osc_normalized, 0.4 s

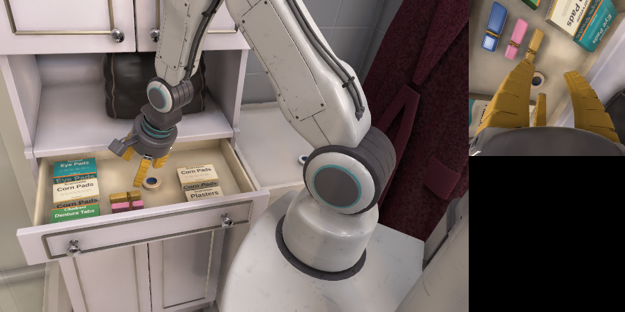R 479 -55 853, 36 -5 -93, 93 -1 36, 58. Camera 64 442 1395, 29 -74 -61, -89 -44 11

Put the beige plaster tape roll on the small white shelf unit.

[-0.079, -0.106, -0.141, 0.013, 0.390, 0.166, -0.11]
